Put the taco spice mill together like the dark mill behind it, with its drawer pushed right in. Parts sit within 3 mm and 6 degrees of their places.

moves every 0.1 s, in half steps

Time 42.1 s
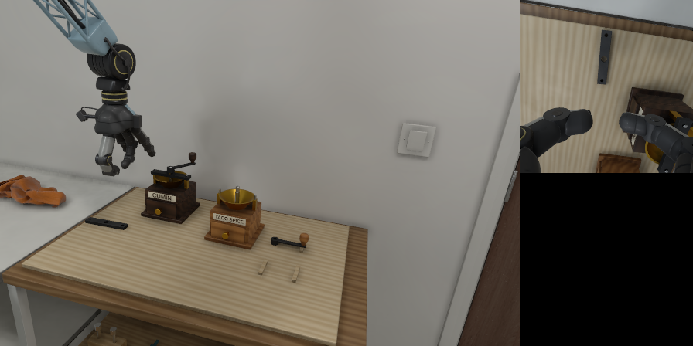C522 R414596481500600501517499599028t500473658i530619662m500524660r470625657e375448405

R434584501499508501500i500503497e467540535
R451592498500506500500e479546541
R469592497500506500500i500503497e491548542
R483584497i500503497e500546540
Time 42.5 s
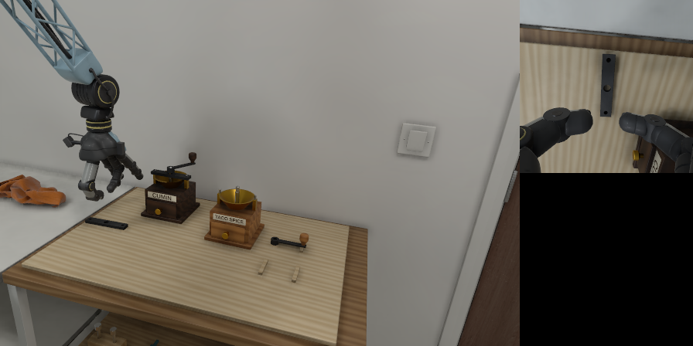C522 R402616481500600499523501597028t500473658i530617664m500524660r470625657e370458413

R492566500
R497544500
R500520500
Ri500506495
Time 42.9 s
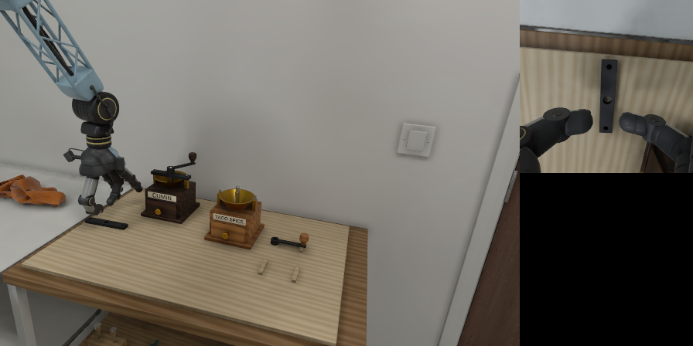C522 R401624481500600500523500597028t500473658i530616665m500524660r470625657e370464418

R500500500
hold
R500502500i500505496
R501510501i500505496
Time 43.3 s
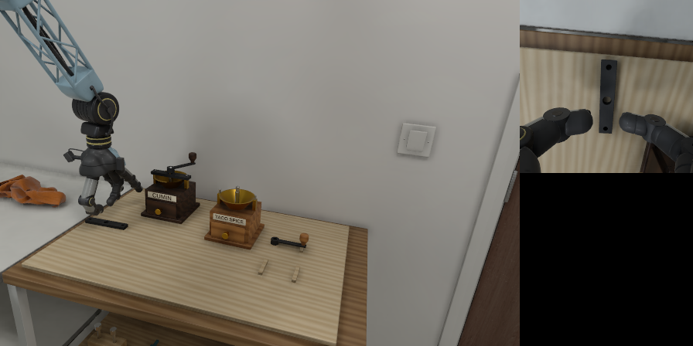C522 R401624481500600500522500597028t500473658i530619662m500524660r470625657e370464418

R500520503i500505496
R500538503500498500500i500504496
R500548503
R501544501
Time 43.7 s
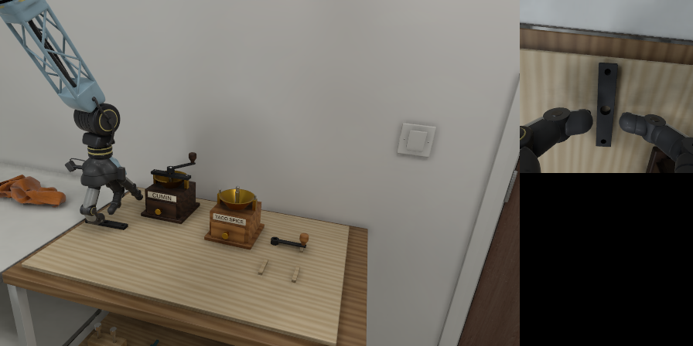C522 R401632482500600499522501598028t500473658i530624658m500524660r470625657e372468421

R501532501
R501514499
hold
hold
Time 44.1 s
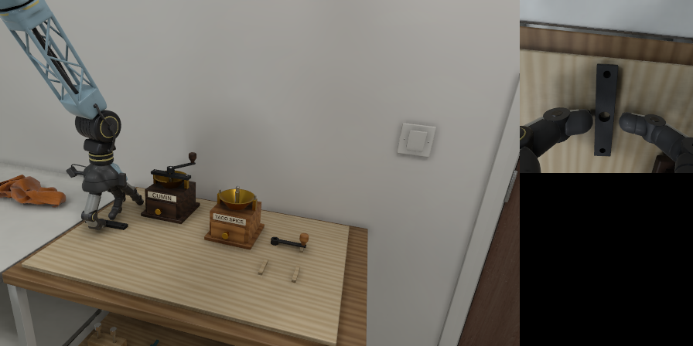C522 R402635482500600500522500598028t500473658i530624657m500524660r470625657e373471423

R500500500t500502500m500498500
Rt500505500m500495500
hold
Rt500504500m500495500
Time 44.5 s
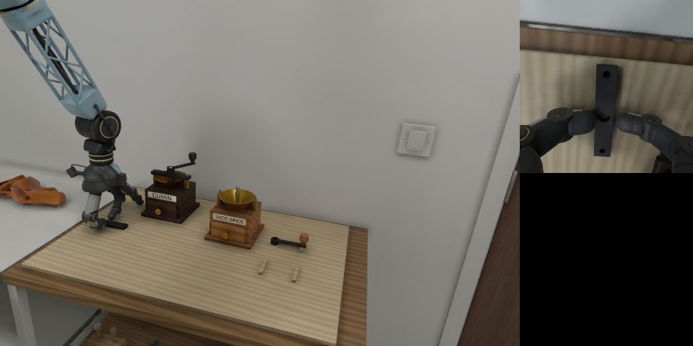C522 R402635482500600500522500598020t500477658i530624657m500520660r470625657e373471423

Rt500503500m500495500
Rt500503500m500495500
Rt500498500m500495500
Rt500499500m500499500
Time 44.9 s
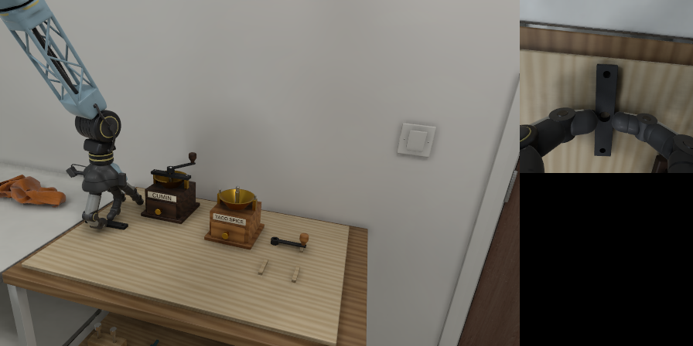C522 R402635482500600500522500598015t500478658i530624657m500516660r470625657e373471423

Rt500502498i500498502m500495497r500497502
Ri500495505r500494505
Rt500505498i500494505m500495498
Ri500494505r500496504
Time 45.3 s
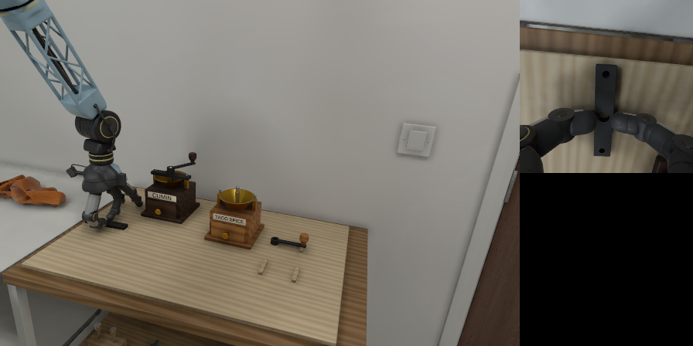C522 R402635482500600500522500598015t500478658i530619662m500515660r470619661e373471423

Rt500505498m500493497r500495504
Rt500506497i500495504m500492496r500492506
Ri500494504m500491496r500494504
R500496500t500507497r500494504
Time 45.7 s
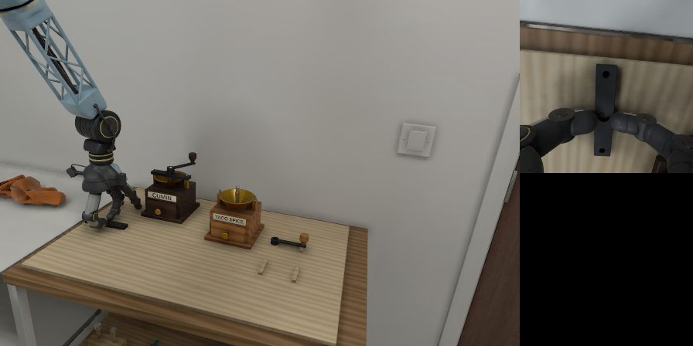C522 R402635482500600500522500598014t500478658i530613666m500515660r470613666e373471423

R500482500i500496503m500490495r500494504
R501462499t500508496i500494504m500489494r500494504
R504440499t500508496i500494504m500487494r500495503
R506422500t500509495m500487493r500496502
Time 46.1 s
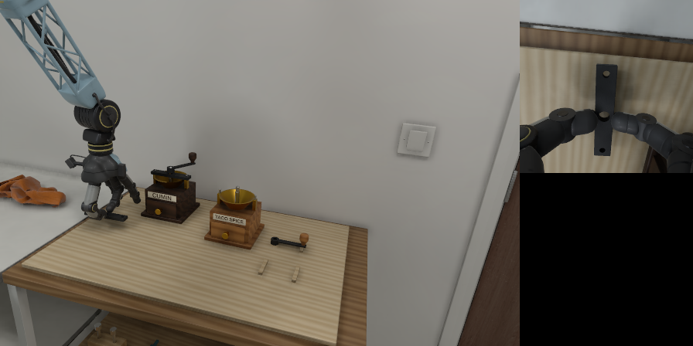C522 R402627482500600500522500598014t500478659i530607670m500515661r470606670e372466420

R510406501i500496502m500486492r500496502e487446459
R514394500t500510495i500496502m500485492r500496502e488442453
R521390499i500496502m500485491r500496502
R528390500t500511494i500495503m500484491r500496502
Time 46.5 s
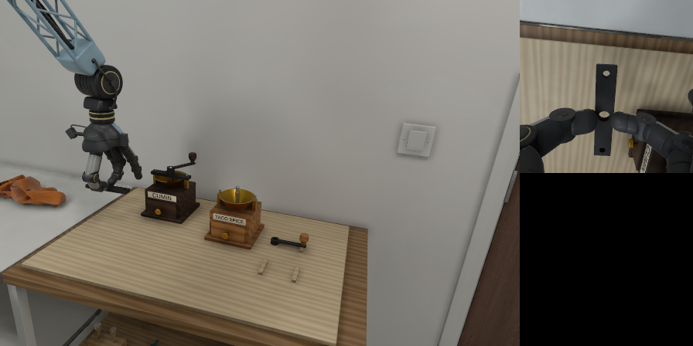C522 R405605482500600500522500598014t500478659i530603672m500515661r470602673e371454411

R537394500i500495503m500483490r500496502
R545396500500502500500t500512494i500495502r500496502
R554402500r500496502
R562406500i500497501r500496502e517472469
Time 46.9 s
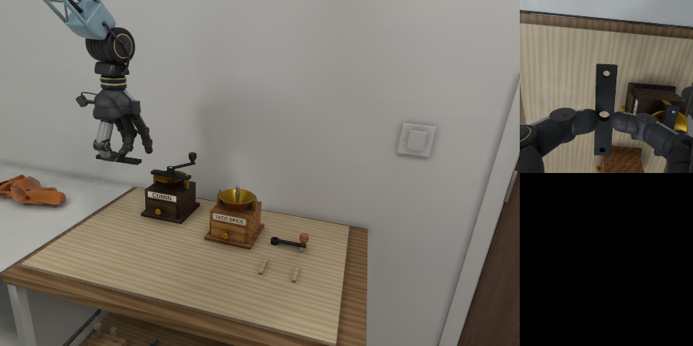C522 R415584482500600501522499597014t500479659i530597675m500515661r470597675e374445401

R574416500497502500500e523480478
R579424500e531486483
R592434499e538490490
R598444499500502500500
